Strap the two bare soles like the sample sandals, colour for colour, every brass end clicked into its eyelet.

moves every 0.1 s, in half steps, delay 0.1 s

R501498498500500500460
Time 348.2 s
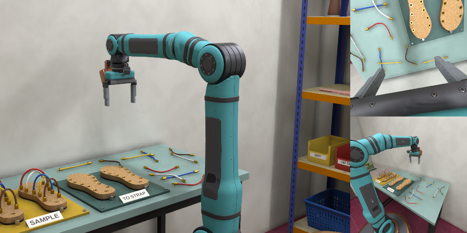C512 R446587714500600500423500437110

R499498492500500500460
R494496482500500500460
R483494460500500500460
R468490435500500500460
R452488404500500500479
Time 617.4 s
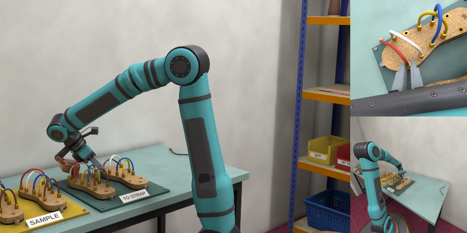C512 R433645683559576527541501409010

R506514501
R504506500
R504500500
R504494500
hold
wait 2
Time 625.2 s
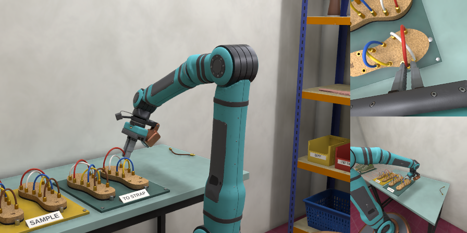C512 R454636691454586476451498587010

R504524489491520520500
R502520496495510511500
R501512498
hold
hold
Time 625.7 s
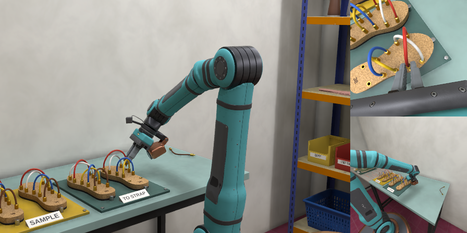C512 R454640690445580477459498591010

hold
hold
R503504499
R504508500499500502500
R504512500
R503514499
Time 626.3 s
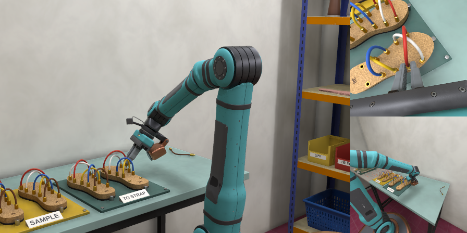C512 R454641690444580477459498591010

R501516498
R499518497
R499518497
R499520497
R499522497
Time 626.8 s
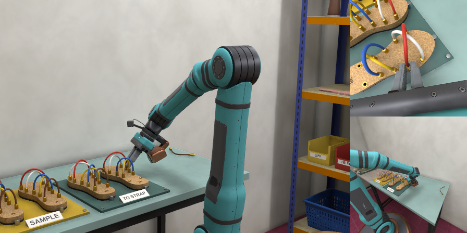C512 R454643690443579476459497591010

R499522497
R499522497
R499522497
R499524497
R499524497
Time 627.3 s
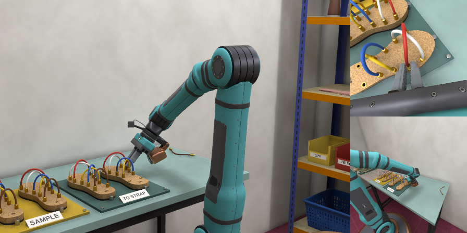C512 R454644690442578476459497591010

R499526497
hold
R499526497
R499526497
R499526497
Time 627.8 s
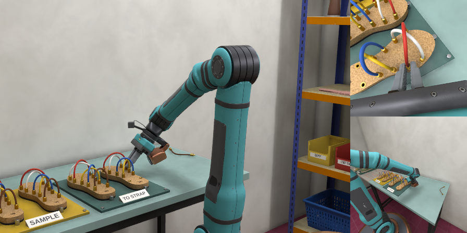C512 R454644690442578476459497591010

hold
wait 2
R499516497
R501508498
R501500498
R503496499
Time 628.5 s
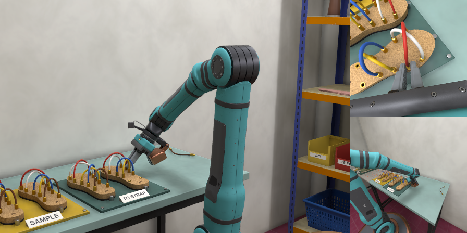C512 R454645690443578476459498591010

R503494497
hold
hold
hold
R503494499500500500514
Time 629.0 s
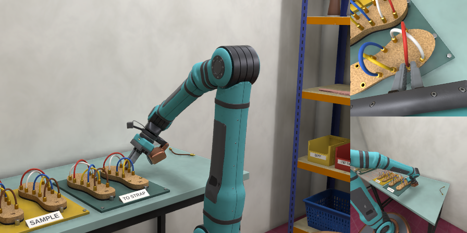C512 R454645690444579477459498591010

hold
hold
hold
R503494499
R506490501501498498500
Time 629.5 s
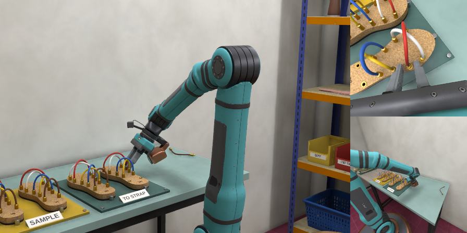C512 R454644690444579477459498591024

R514482508502496495500
R524472520505492489500
R537472550511484481500
R550480592517476468500
R558492631527464455500
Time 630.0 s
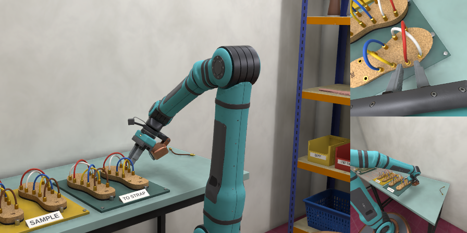C512 R458641694450583477454498589024

R564500657536456445500
R566504667546448439500
R565504670556444436500
R566504672565442437500
R563504670571440441500
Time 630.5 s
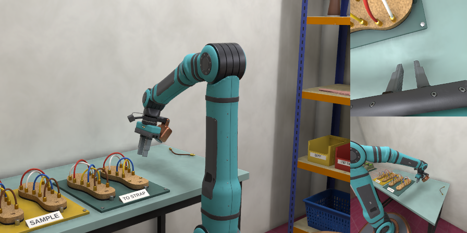C512 R471641726492600495427498568024

R564502669577438445500
R563502670580438450500
R562502670582440458500
R564502670582442466500
R561504665576446474500
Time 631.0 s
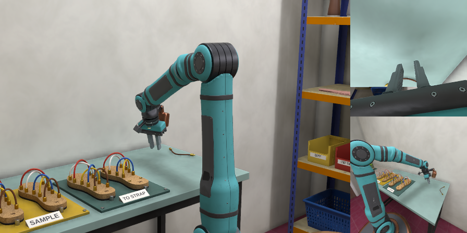C512 R482642755515590540407499538024

R556502654568452482500
R549504636557460488500
R540506608541470493500
R529510576530478495500
R516514544518486498500
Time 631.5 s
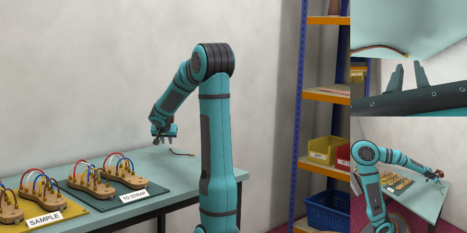C512 R492643782508567574401500511024

R508516519
R502512506506496500500
hold
hold
hold
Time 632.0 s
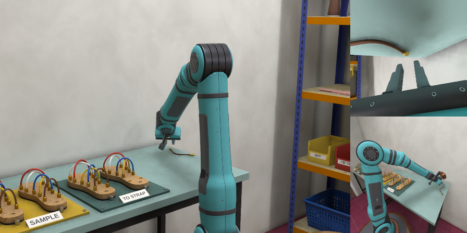C512 R494646787505562578400500506024

hold
R500496498
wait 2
R502500502500498500500
R504506506
R504518508500494500500
R504530508500492500500
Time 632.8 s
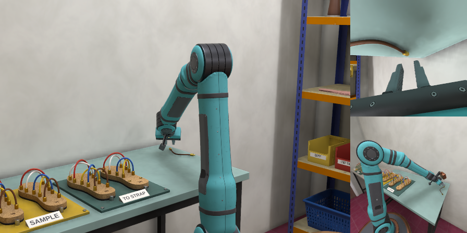C512 R494646787504562579400500505024

R502534504
R500532502
R500522498
R500512498
hold
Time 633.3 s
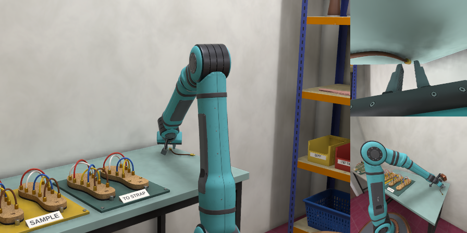C512 R494652788502562579400500502024

R500500498
hold
hold
R500498498500500502476
hold
hold
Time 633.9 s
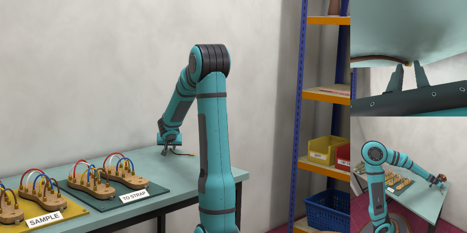C512 R494653788501562579400500502012

hold
hold
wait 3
R498498496
hold
hold
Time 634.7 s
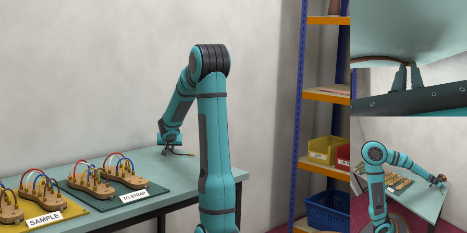C512 R494653788501562579400499502011

hold
hold
R500496498500508500500
R500494498500516500500
R500494498500528500500
R500494498502536498500
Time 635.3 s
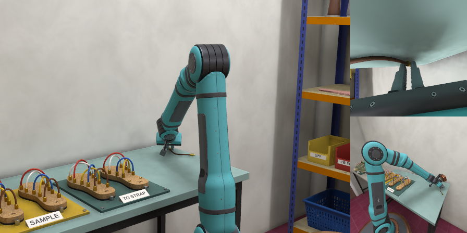C512 R494653788508562578401499510011

R502494498502542498500
R502496498500546498500
R501498496500546500500
R499500496500542500500
R499500496500534500500
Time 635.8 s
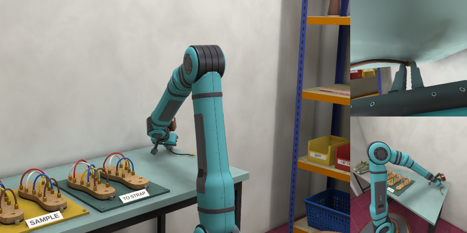C512 R494653788528562574407499536011

R499502498500524500513
R499500498500514500500
hold
hold
hold
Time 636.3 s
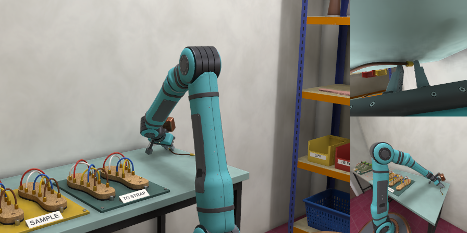C512 R494653788536562570411500545024

hold
R501496497
R501494497500494500500
R501490497500488500500
R499488498500478500500
R499486498502468499500
R499486498502460499500
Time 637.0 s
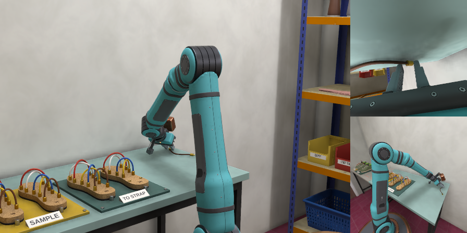C512 R494652788529562573407500538024

R499488498500458500500
R499490498500464500500
R499490498500472500500
R499494496500482500500
hold
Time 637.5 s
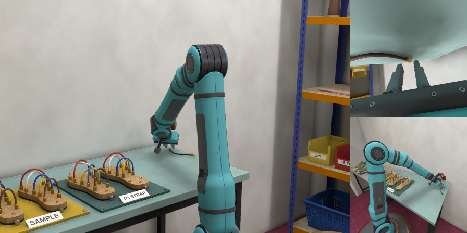C512 R494650788514561578401500517024

hold
hold
hold
R498500500500492500500
R496504503500484500500
R498510502500476500500
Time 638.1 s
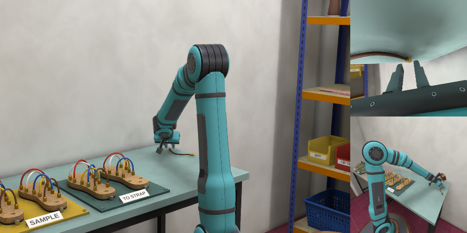C512 R494651788510562578401500513024

R498514500500474500500
R500512500500480500500
R500508498
R500504498
hold
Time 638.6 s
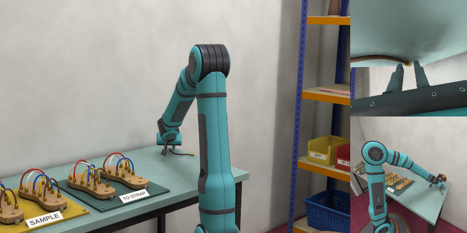C512 R494653789500562579400500500024

hold
hold
R500498498502500500476
hold
hold
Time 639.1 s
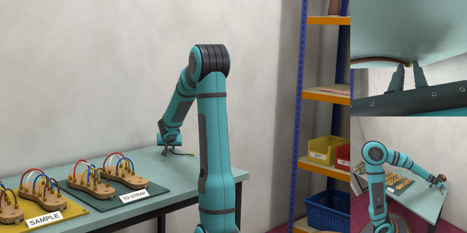C512 R494653788500561579400500500011

hold
hold
hold
R500494498
R500486498
R500474498
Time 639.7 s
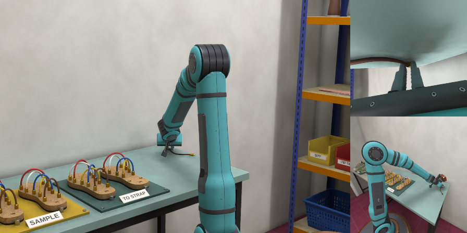C512 R494653789500561579400500500011

R500460498498500500500
R500444498
R500430498496500500500
R500414496494500500500
R500402494490500500500
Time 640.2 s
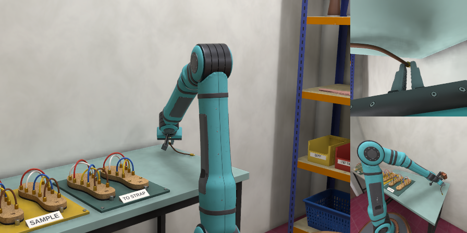C512 R494642788500563578400501500011

R496386486486502500500
R494376476482502498500
R488376448476498498500
R481382416468494496500
R477406386464478494500
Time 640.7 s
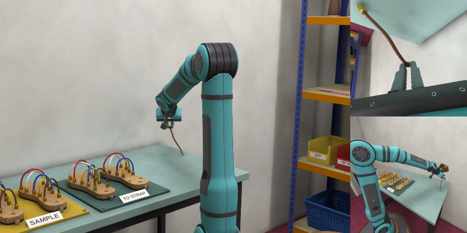C512 R493622783502571570400502500011

R476434368460460492500
R479460364462438491500
R481476366463422489500
R483486374466410485500
R483492382470402482500
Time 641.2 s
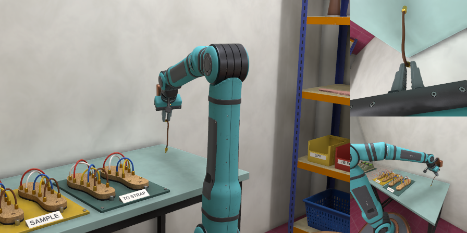C512 R489613759486586549407505464011

R485496389476398480500
R487498395478396479500
R489500397482394477500
R491500401486392475500
R491502403490392475500
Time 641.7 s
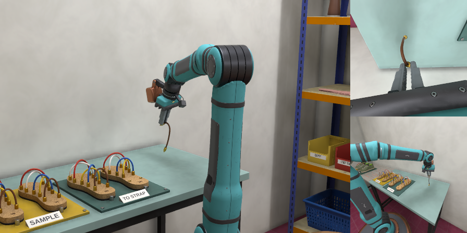C512 R486613737476595520458508410011

R492502404494392473500
R491504405499392475500
R490504404502392475500
R490506400506392475500
R491506397508392476500
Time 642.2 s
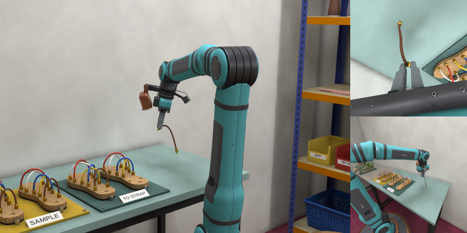C512 R484613721482598507521510403011

R491506390511392478500
R490506383513394481500
R487508370515396485500
R484512358516402489500
R483514350513422493500
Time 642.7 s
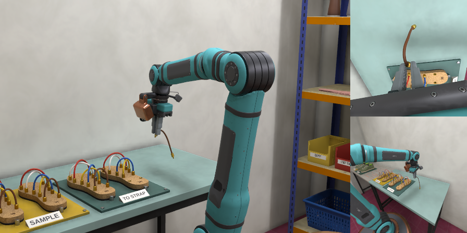C512 R481615699490599506579511440010

R482518352509446495500
R483522363507470496500
R485528378510486497500
R486542401519496494500
R487558420529502492500
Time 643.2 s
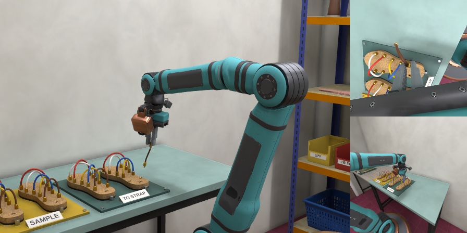C512 R478620674492599512591512461010

R487572445539504490500
R488582462547504489500
R484582472551504487500
R471568473551504487500
R458552472547504489500
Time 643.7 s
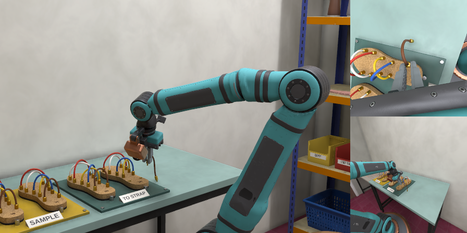C512 R475635665503590543592515463010

R446536468544504491500
R438526465537502491500
R436518463532502494500
R442510467522502496500
R455506472
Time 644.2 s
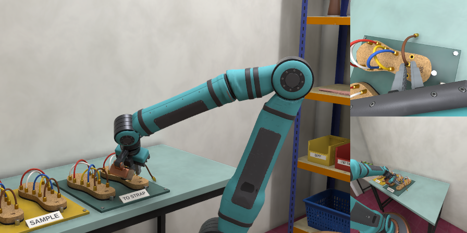C512 R465640660508579561592518465010

R469502482506500500500
R480502488504500499500
hold
hold
hold
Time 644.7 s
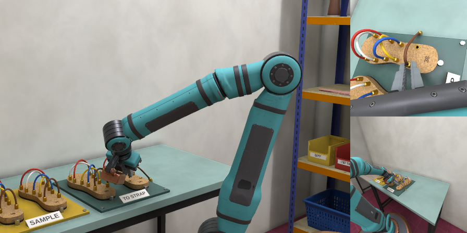C512 R460641657509577563592519465010

R501498497
hold
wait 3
R502498499
hold
hold
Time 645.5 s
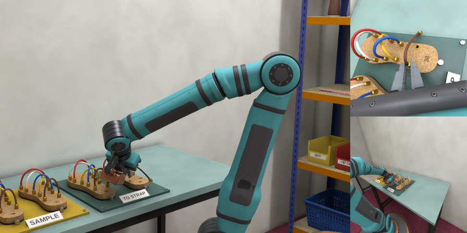C512 R460641657509577563592518465010

R504504499502500499500
R504510500503500497500
R504514500
R502516499
R502516499
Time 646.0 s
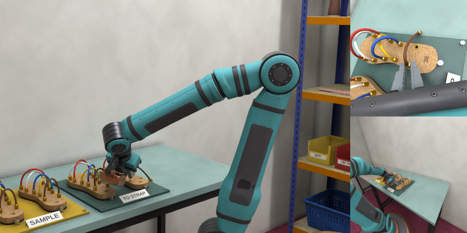C512 R461642658510576564592518465010

R500516500
R501518502
R501520502
R503522501
R503522503
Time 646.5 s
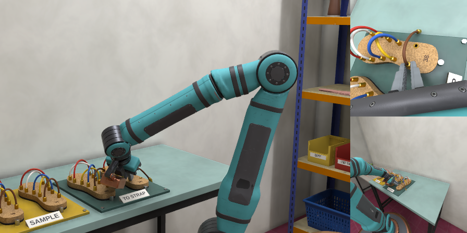C512 R460644657510575565592518465010

R503522503
R503522503
R504524505
R504524505
R504526505
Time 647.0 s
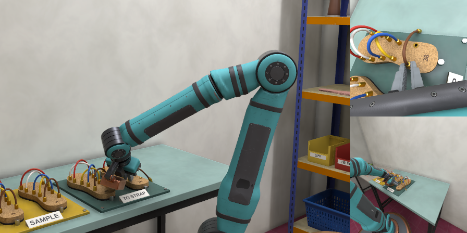C512 R460644657510575566592519466010

hold
R504526505
R504528505
hold
hold
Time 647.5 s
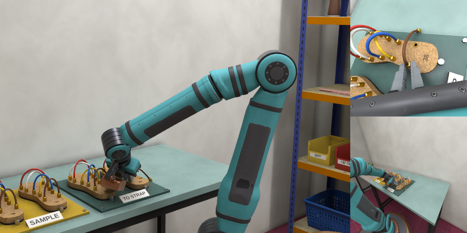C512 R461645657510574566592519466011

hold
R503516503
R503508503
R503500501
R503494501
hold
